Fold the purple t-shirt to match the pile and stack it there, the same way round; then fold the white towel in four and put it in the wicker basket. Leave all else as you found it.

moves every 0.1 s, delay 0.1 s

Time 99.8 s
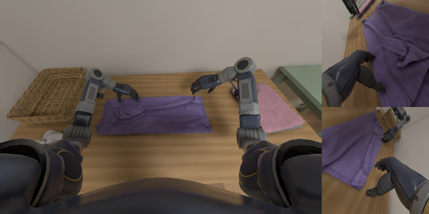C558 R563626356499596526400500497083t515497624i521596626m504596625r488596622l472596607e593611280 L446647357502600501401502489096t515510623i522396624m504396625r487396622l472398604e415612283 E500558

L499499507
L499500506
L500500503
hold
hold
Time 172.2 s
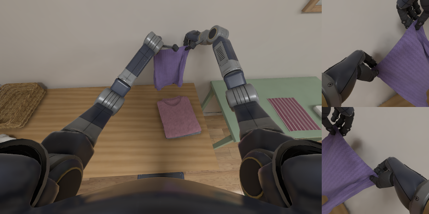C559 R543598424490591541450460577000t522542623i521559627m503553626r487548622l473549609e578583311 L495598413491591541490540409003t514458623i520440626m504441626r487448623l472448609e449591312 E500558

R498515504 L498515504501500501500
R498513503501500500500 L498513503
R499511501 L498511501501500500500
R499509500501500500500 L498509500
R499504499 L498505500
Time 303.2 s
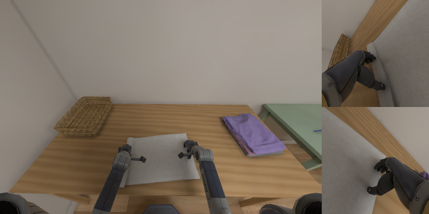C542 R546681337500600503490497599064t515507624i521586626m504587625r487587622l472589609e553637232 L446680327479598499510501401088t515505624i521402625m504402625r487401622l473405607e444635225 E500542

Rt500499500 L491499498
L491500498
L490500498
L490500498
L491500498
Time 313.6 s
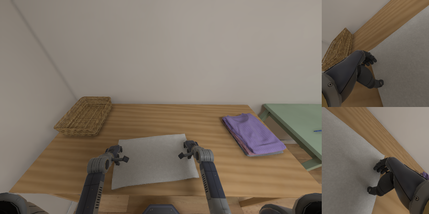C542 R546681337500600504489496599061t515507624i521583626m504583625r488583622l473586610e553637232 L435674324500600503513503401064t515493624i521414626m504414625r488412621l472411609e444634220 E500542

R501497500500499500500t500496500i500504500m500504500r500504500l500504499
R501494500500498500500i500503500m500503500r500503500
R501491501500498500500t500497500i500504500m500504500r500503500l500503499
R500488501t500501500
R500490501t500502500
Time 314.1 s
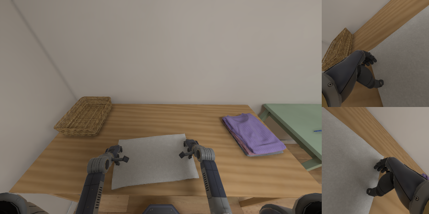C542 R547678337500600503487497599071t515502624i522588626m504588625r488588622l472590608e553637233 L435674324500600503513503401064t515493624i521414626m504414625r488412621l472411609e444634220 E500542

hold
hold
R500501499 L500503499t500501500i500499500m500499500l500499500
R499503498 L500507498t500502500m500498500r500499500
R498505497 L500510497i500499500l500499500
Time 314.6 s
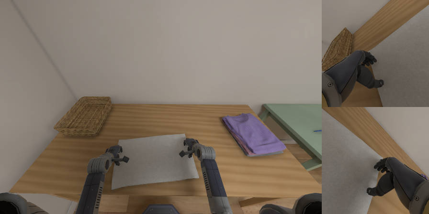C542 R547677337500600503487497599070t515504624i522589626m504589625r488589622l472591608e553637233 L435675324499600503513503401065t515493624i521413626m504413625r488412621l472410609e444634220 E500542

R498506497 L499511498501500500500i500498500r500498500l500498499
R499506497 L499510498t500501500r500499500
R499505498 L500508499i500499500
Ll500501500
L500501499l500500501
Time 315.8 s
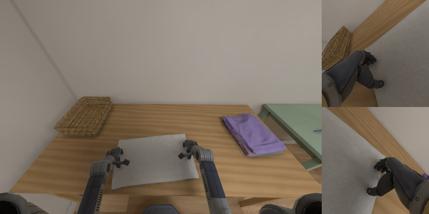C542 R546681337500600503487497599070t515504624i522589626m504589625r488589622l472591608e553637232 L435681323500600504513504401069t515495624i521411626m504412625r487411621l472409608e443633218 E500542

R500503499 L501501499
R501503499 L500502499
R501503499t500501501 L500503500
Rt500504501i499498500m500497500r500498500l500498501 L500503500t500498500i500503500m500502500r500503500l500502501
R500503499t500504500i499497499 Lt501491500i500504500r500506500l500505501
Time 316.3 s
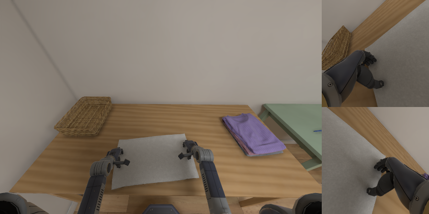C542 R546681337500600503487497599070t515504624i521589626m504589625r488589622l472591608e553637233 L435681324500600504513504401069t515495624i521411626m504412625r487411621l472409608e444633219 E500542

R500504499501500500500t500505500i499500500m500499500r500496500l500496501 Lt501481499i500508500m500505499
Rt501518499i500494500m500496499r500496500l500495500 Lt502475498i500511500m500507500r500504500l500504500
R500503499t502530497i500487500m500492499r500496500 Lt501479497i500510499m500508499r500505500l500505500
R500503500t503538493i500482498m500489499r500497500l500497500 Lt501489498i500508499m500508500r500508500l500508500
Rt502528493i500484497m500488499r500492500l500493500 Lt500497500m500507500r500509500
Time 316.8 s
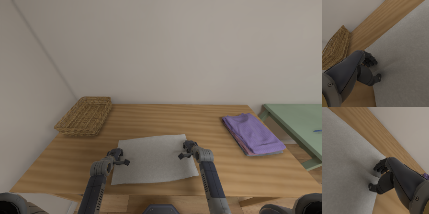C542 R546681337500600504487496599040t516525623i521578626m504581624r488583622l472584609e553637233 L435682324500600504513504401034t516472622i521424625m504421624r488420621l472418610e444633219 E500542

Rt500511497i500489498m500489499r500488500l500488500 Lt500503501i500501500m500503500r500504500
Rt499496502i500495500m500492500r500488500l500488500 Lt499510502i500496501m500498501r500498500l500498500
R500501498t499492504i500499501r500490500l500491500 Lt499515502i500494501m500495501r500494500l500495500
R500502498t499491504m500498501r500494500l500494500 Lt499515501i500494500
Rt499493503i500501501m500498501r500496500l500496500 Lt499513501i500495500m500496500r500497500
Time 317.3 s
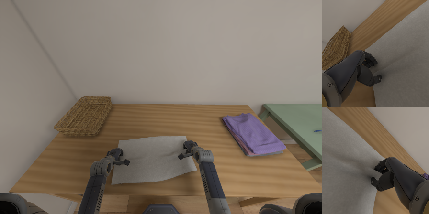C542 R546682337500600504487496599015t516537621i521566624m504568624r488567622l472569609e553637232 L435681324500600504513504401042t515479624i521422626m504422625r487421622l472419610e443633218 E500542

R501503499t499494502r500497500l500497500 Lt500511501i500498500
Rt499494502r500497500 Lt500509501
Rl500498500 L500503498t500502501i500504500m500503500r500502500l500502500
Rt499492502i500503501m500502501r500502500l500502500 Lt501491500m500502500r500505500l500505500
Rt499486502i500508501m500507501r500510500l500509500 Lt501480497i500508499m500504499
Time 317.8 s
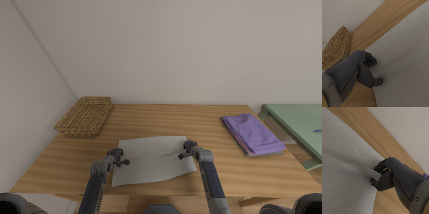C542 R546682337499600505487495599017t516535623i521566625m504567625r488563622l472565609e553637232 L435681324500600504513504401051t515487625i521421626m504420625r487421622l472419610e444633219 E500542

R500503498t499483502i500510501m500510501l500512500 Lt502471493i500512498m500507498r500503500
Rt499483501i501509500m500510500r500510500l501511500 Lt502479495m500507499r500504500l500504500
Rt499484501i501507500m499507500r500507500 Lt501494499i500505499m500505500r500506500l500506500
Rt500486501m499504500 Lt500504502i500501500r500506500l500506500
Rt500487501i500503500m499503500 Lt499506503i500500501m500502501r500505500l500505500
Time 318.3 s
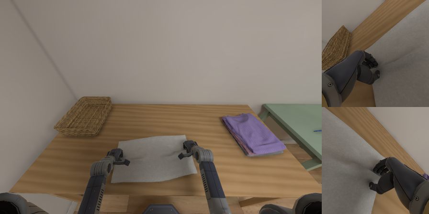C542 R546681337500600504487495599042t515521624i521578625m504578625r488577622l473579610e553637232 L435682324500600504513504401018t516463620i521432624m504428624r487429622l472427610e444633218 E500542

Rt500489501m500501500 L500502498t499507503r500504500
R501504497t500490500i500500499 Lt499506502i500499501l501503500
Rt500497500m500501500r500497500l500499500 L500503498m500502500r500502500l501503500
Rt501506500i500497500m500499500r500496500l500497500 Lt499505501r500502500
R500503497t501514499i500494500m500497500 Lt499506501
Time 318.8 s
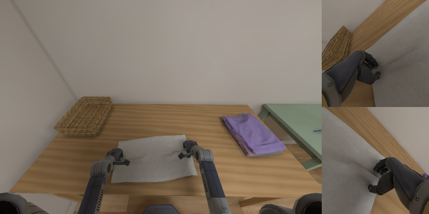C542 R546681337500600504487496599050t515514624i521579625m504580625r488576622l473579610e553637232 L435682324500600504513504401021t516466622i521432625m504429625r488434622l473433610e443633218 E500542

Rt501521497i499491499m500495499 Lt499506502
Rt502523495i499490499m500494499r500499500l500498500 Lm500501500
R500503500t502518496i500490499m500493499r500496500l500496500 L500504499t500507502i500498500m500499500r500498500l500498500
Rt500506499i500495500r500495500l500495500 Lt500510501i500496500m500497500r500493500l499493500
R500502499t499497502m500496500r500494500l500494500 L500503498t500512501i500494500m500496500r500490500l500490500
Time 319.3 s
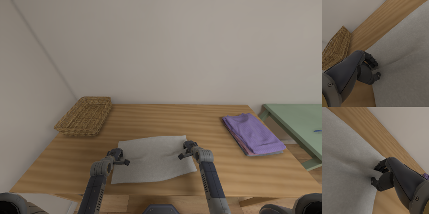C542 R546682337500600504487496599014t517540620i521566624m504572624r488572622l473574610e553637232 L435682324499600504513504401024t515469623i521431625m504429625r488434622l473432610e443633218 E500542

Rt499494503m500497501r500495500l500495500 Lt500513501
R500503498t499493503i500500501r500496499l500496500 Lt500513502i500496501m500497501
Rt499494502i500501501r500497499l500497500 Lt500512502
Rr500497500l500497500 Lt500512502
Rt499495501m500499500 L500503497t500505501i500503500m500502500r500503500l500502500
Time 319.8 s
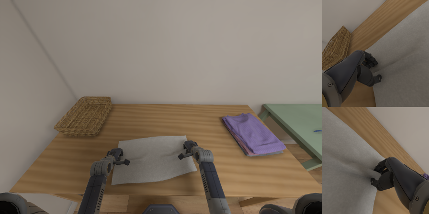C542 R546682337500600505487495599016t516536622i521565625m504569625r488565621l473567610e553637232 L435681324500600504513504401037t515477624i521425626m504425626r487425622l473423610e444633219 E500542

Rt499493501i500502500r500501500l500501500 Lt500497500i500504499r500506500l500506500
Rt499489502i500504501m500501501r500505500l500506500 Lt501490499i500506499m500503499
Rt499488502i501506501m500502501r500508500l500508500 Lt501486497i500508498m500504498r500504500l500504500
Rt500488502 Lt501489498i500506499m500503499l500502500
Rt500488502i500505500m500503500 L500502500t500496500i500503500m500502500r500503500l500503500
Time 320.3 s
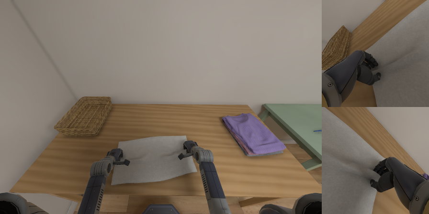C542 R546682337500600505487495599024t515530623i521569625m504570625r488570622l472572610e553637232 L435682324500600504513504401021t516467622i521433624m504429624r488432622l473429610e443633219 E500542

R500503499t500488502i500504500 Lt500502501i500500501r500503500
Rt500489502 L500502499t499503501r500503500l500503500
Rt500496501i500498500m500498500r500497500l500498500 Lt499503501m500501500r500502500
R501504497t500506499i500496499r500495500l500495500 L500503499t499504501r500501500l500501500
Rt501515497i500492499m500496499 Lt499507502i500498501m500501501r500497500l500498500
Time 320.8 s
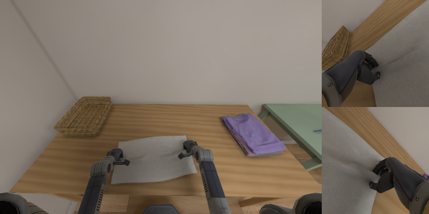C542 R546681337500600504487496599032t515525624i521571625m504571625r488570622l472572610e553637232 L435682324500600504513504401020t516467623i521434625m504431624r488435622l473433610e443633218 E500542

Rt502521494i500490498m500495498r500497500 Lt499508502r500496500l500496500
R500503499t502521493i500490497m500494498r500498500l500498500 Lt499505501i500501500m500503500r500499500l500499500
Rt502517494i500490497m500493499r500497500l500497500 Lt500500501i500503500m500501500r500505500l500504500
Rt500508497i500494499m500496500r500497500 L500503498t500494499i500505499m500502499
R500502499t500505499r500497500l500497500 Lt501489497i500507498m500503499
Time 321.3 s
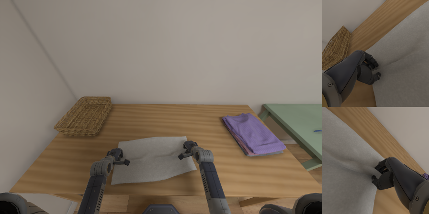C542 R546682337500600504487496599004t517544619i521562623m504565623r488565622l472567610e553637232 L435681324499600504513504401020t515468623i521434626m504432625r487436622l472433610e443633218 E500542

Rt499501500i500496500r500497500l500497500 Lt501492498r500502500l500502500
Rt499498501i500498500m500498500r500497500l500497500 Lt500497499i500504499m500501500
Rt499499501i500498500 Lt500497499m500501500
Rt499501500i500497499 Lt501489497i500507498m500503499l500501500
R500503498t500505499i500496499m500497500r500499500l500499500 Lt502481493i500512496m500505498
Rt501514494i499490497m501495499 Lt503475488i499516494m500507497r500501500
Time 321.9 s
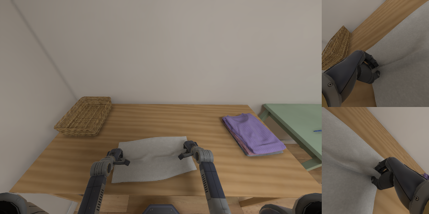C542 R546682337500600505487495599006t517542621i521561624m504563624r488561622l472563610e553637232 L435682324500600504513504401009t516461622i521438624m504435624r488439622l472436610e443633218 E500542

Rt502521490i499486496m501492498r500499500 Lt503476488i499515495m500507498r500502500l500501500
Rt502523488i499485494m500492497r500498500l500499500
Rt503523488i500484495m500492498l500498500 Li499516495l500502500
Ri500484494r500498500 L500503498t503476487i499517494m500507498r500502500l500502500
Rt503524487m501491497 Lt503475487l500502500
R500504499i498483494r500498500l501498500 Li500518494r500502500
Rm500491497 Lm501507498l500501500
R500503498 Lt503474487l500501500
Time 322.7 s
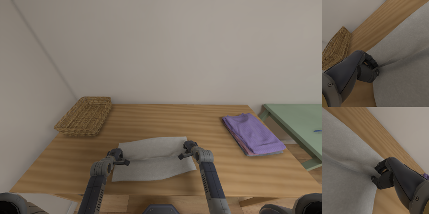C542 R546682337500600505487495599002t517543621i521560624m505561624r488558622l472560610e553637232 L435682324500600505513505401004t516458621i520439624m504439624r487442622l472440610e443633218 E500542

Rt503525487m500491497 Li500519493m501508497r500502500l500502500
Rr500499500 L500504498t503473486
Rt503526486i500482493
Rm501490496l500499500 Lm500508497r500501500
Rr500499499
hold
Ll500501500
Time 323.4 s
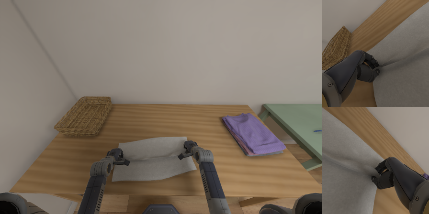C542 R546682337499600505487495599002t516543621i519560625m505560624r488556621l473557610e553637232 L435681324500600505513505401003t517458622i523440625m505439624r487444622l472442610e443633218 E500542

hold
R501500498 L500501498
R502497498 L500497498
R502493499 L500494499i497520492m500509497r500501500
R501489500 L500491499t503473486
R501487500500501500500 L499488499500501500500
R501487500 L499487499t503472485r500501500
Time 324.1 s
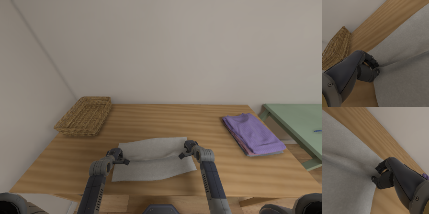C542 R546679337500600504487496599002t516543621i519560625m505560624r488556621l473557610e553637232 L435679323500600504513504401003t516458622i522440625m504440625r487444622l472443610e444633218 E500542

R501486500 L499486500i498521492m500509496l500501500
R501485500 L500485501501500500500
R501484501501501500500 L500483501
R500482501 L499482501501501500500t504471485r500501500
R500479501501501501500 L499480502m501509496
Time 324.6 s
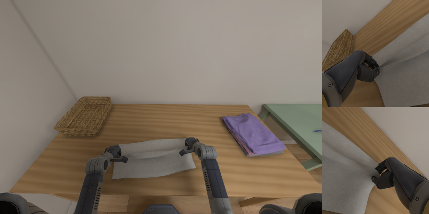C542 R546671337500600504488496599002t516543621i519560625m505560625r488556621l473557610e553637233 L435671324500600505512505401003t516458622i520440626m504440625r487445622l472444610e444634219 E500542

R501477503 L499478503501501500500i500522491
R501476504502501500500 L500475506m501510496l501501500
R501475505 L500474508502501500500
R501475506501500500500 L499475509t503471484i492519492r500501500
R501476507502501500500 L499476510502500501500i491517493m500511496
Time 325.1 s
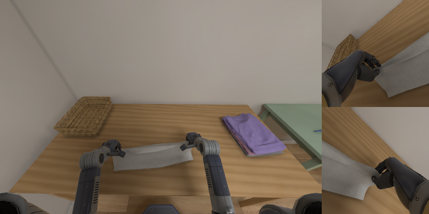C542 R546659339499600507490493599002t516544621i519560625m505560625r488556621l473557610e554637238 L434659327500600507510507401001t517457622i529444625m505440625r487446622l473444610e446635225 E500542

R501478508 L499478512502501501500i494519492
R501480509502501500500 L499481513
R501483512502501500500r500499500 L499483517502501500500t506471484i496520491r500501499l500501500
R501484515502502500500 L499484522502501500500
R501485519502502501500 L499485526502502500500
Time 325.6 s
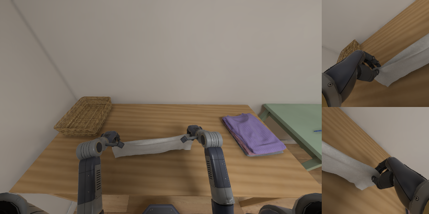C542 R546648345499599510491490599002t516544621i519560625m505560625r488556621l473557610e556637246 L434648335499599510508511401000t514457622i526443626m504440626r487447622l473445610e451637238 E500542

R501486522503502500500 L499486528502502501500i497520491m501512495r500501500
R501488524503502500500 L498488530503501501500i498521491
R502490524502502500500 L498490531503501500500t508471485
R502493523502502500500 L498493530503501500500
R502496522503502500500 L499496528502501501500
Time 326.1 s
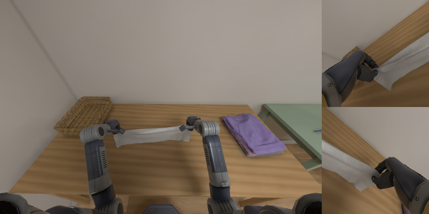C542 R546641357499599514495486599002t516544621i519560625m505560625r488555621l473557610e558635259 L434641351500599514505514401001t510456622i518442626m503439626r487447622l473446610e455635257 E500542

R502499521 L498498526502501501500l500501500
R502501520502501500500 L498500525503501501500
R502502520503502500500 L499502524503501501500r501502500
R502503520503502500500 L499503523503501500500
R502504518 L498504522503500500500e504494514
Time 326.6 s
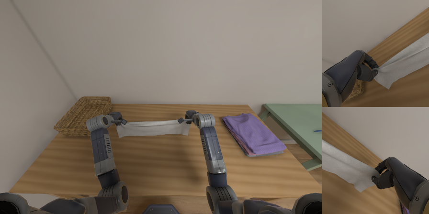C542 R546640369499598518497482598002t516544621i519560625m505560625r488555621l473557610e559633267 L434640366500598518502518402001t510456622i519442626m504438626r487446622l473447610e457632268 E500542

R502505517502501500500 L498505521503500501500
R502506517503501500500 L499505519502501501500
R502506516503502500500 L498505518502501500500
R502506514 L498506517502500500500
R502505512 L499506514502500501500
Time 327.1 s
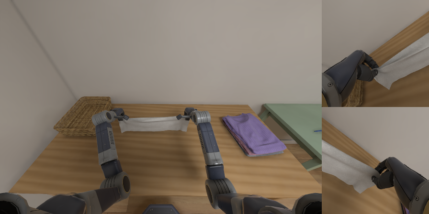C542 R546643379499598522499478598002t516544621i519561625m505560625r488555621l473557610e559631272 L434643378501598521501521402001t510456622i519442626m504438626r487447622l473447610e458629275 E500542

R502504507501501499500 L499504508
hold
R502500499501500500500
hold
Lt509471484
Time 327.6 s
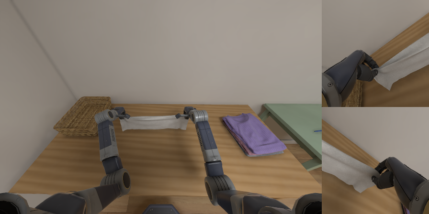C542 R546645383499597523499477597002t516544621i519561625m505560625r488555621l473557610e559630274 L434645382500597523500523403001t510456622i519441626m504438627r487447622l473447610e458628277 E500542

hold
hold
hold
R502500498
hold
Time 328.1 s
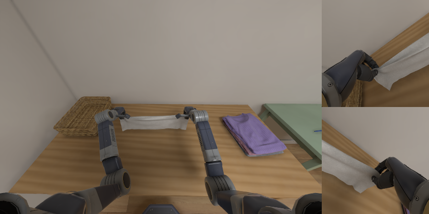C542 R546645383499597523499477597002t516544621i519561625m505560625r488555621l473557610e559630274 L434645382500597523500523403001t510456622i519441626m504438627r487447622l473447610e458628277 E500542

hold
hold
hold
hold
hold
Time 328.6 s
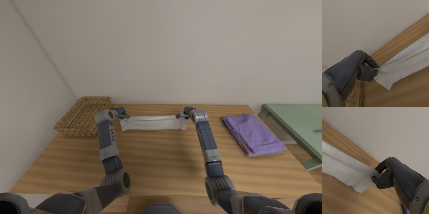C542 R546645383499597523499477597002t516544621i519561625m505560625r488555621l473557610e559630274 L434645382500597523500523403001t510456622i519441626m504438627r487447622l473447610e458628277 E500542

hold
hold
hold
hold
hold
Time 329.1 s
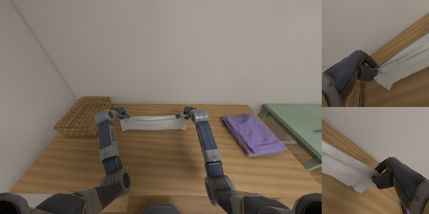C542 R546645383499597523499477597002t516544621i519561625m505560625r488555621l473557610e559630274 L434645382500597523500523403001t510456622i519441626m504438627r487447622l473447610e458628277 E500542

hold
hold
hold
hold
hold
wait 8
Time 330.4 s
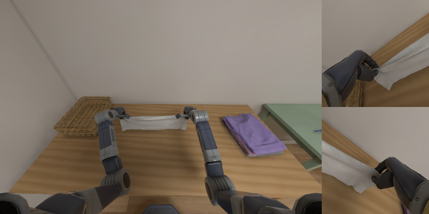C542 R546645383499597523499477597002t516544621i519561625m505560625r488555621l473557610e559630274 L434645382500597523500523403001t510456622i519441626m504438627r487447622l473447610e458628277 E500542

hold
hold
hold
hold
hold
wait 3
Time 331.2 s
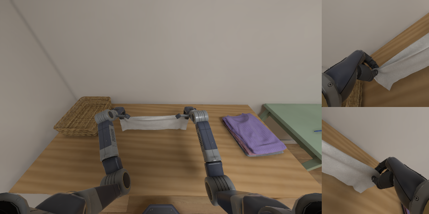C542 R546645383499597523499477597002t516544621i519561625m505560625r488555621l473557610e559630274 L434645382500597523500523403001t510456622i519441626m504438627r487447622l473447610e458628277 E500542

hold
R502504497 L498504497501500500500
R502508496501501500500 L498507496502500500500
R502510495502501500500 L499509494502499500500
R502510494 L499510494502499500500
R502511493502500499500 L499511493502499500500
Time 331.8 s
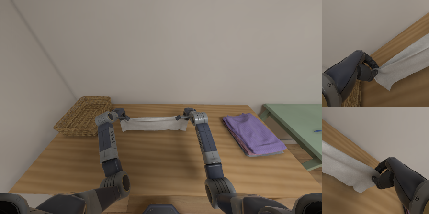C542 R546647382499597525500475597002t516544621i519561625m505560625r488555621l473557610e559631271 L434647381500597525500525403001t510456622i519441626m504438627r487447622l473447610e457629275 E500542

R502512492503501499500 L499511493502500500500
R502512492503501500500 L499512492503500501500
R501512491502500500500 L499512491503500501500m501514494
R502512490502500500500 L500512490503500500500
R502512489503501500500 L500511489503499500500
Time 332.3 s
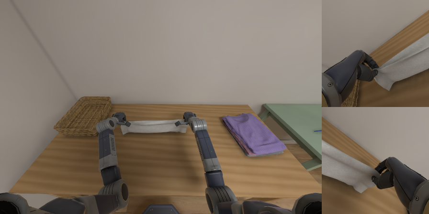C542 R546653379500596528500472596002t516544621i519561625m505560625r488555621l473557610e558633265 L434653378500596529500529404001t510456622i519441626m504438627r487447622l473447610e457632268 E500542

R502512488503501500500 L499511488503499500500i501522490
R501512487503500500500 L499511486503500500500
R501511485503500499500 L499512485503500500500
R501511484503500499500 L500512484503500500500
R501511484503500500500 L500511483503500500500
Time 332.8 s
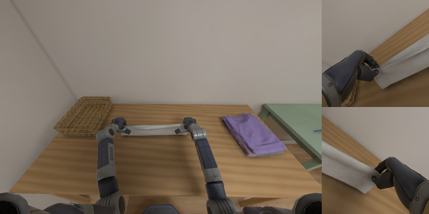C542 R546660373500594533500467594002t516544621i519561625m505561625r488555621l473557610e557636255 L434660372500594534501534406001t512456622i522442626m504439627r487446623l473447610e455635258 E500542

R502511483503500500500 L500510483504500500500
R501511482503500500500 L500510483504500500500
R501510483503500500500 L500511482503500500500
R501509483503501500500 L499511482503500500500
R501509482503501500500 L499510482503500500500
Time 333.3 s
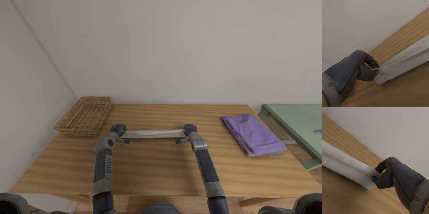C542 R546665365500592539499461592002t516544621i519561625m505561625r488555621l473557610e555637243 L434665364500592539501539408001t512456622i522442626m504438627r487446623l473447610e453637246 E500542

R501509482503500500500 L500509481503500500500
R501509482 L500509481
R501509482502500500500i501481492 L500509481502499500500
R501508482503500500500 L500509481503499500500
R501507482503500500500 L500508481503500500500
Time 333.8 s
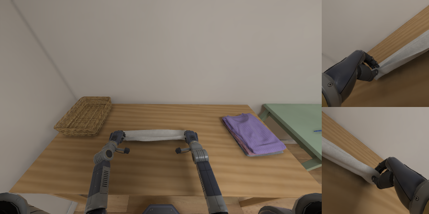C542 R546671355500590543500457590002t516544621i520561625m505561625r488555621l473557610e554637232 L434670355500590543501543410001t512456622i522442626m504438627r487446623l473447610e450637234 E500542

R500507482502500500500 L500508481502500500500
R500507483502500500500t502526486 L500507482502500500500
R501507484502500500500 L500507483502500500500
R501506484 L500506484502500500500
R500506484501500500500l500499500 L500505484
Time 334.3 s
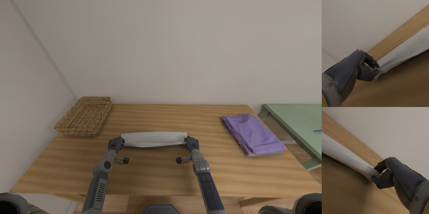C542 R547675347500588547500453588002t517544621i523561625m505561625r488555621l473557610e552635222 L434675346500588547501547412001t512456622i522442626m504438627r487446623l473447610e446635223 E500542

R500505484 L500505484501500500500
R500504485502500501500 L500505485
R500504486 L500505486501500500500
R501505487m500489495 L500504487
R501503488501500500500 L500504487501500500500
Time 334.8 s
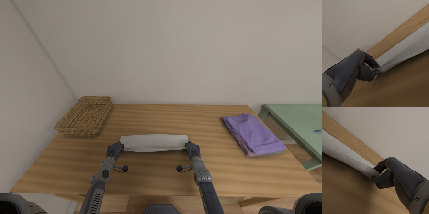C542 R546678339500587549500451587002t517545621i523561625m505561625r488555621l473556610e551632215 L434678338499587549501549413001t512456622i522442626m504438627r487446623l473447610e441632215 E500542

R500503489 L500503489
R500502493 L500502493501500500500
L500500497
hold
hold
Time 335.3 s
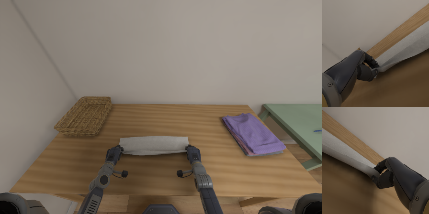C542 R546679335500587550500450587002t517544621i523561625m505561625r488555621l473556610e551630211 L434679334500586550501550414001t512456622i522441626m504438627r487446623l473447610e436629211 E500542

hold
R500499498497500499500t502523488i497482493m500490496 L501500498497500500500t507472486i498522491
R500500497495500499500t501520490i498484494m500491496 L500500497494501500500t505483492i498515494m500510495r500499499l500497500
R501500496494500500500t501513494i499488496m500493497r500501500l500502500 L500499496493501500500t504501500i500504498m500504497r500495499l499493500
R501499496493500500500t499498500i500496499m500498499r500506500l500506500 L500500496493500500500t504510502i501500499m501502498r500494499l500495499
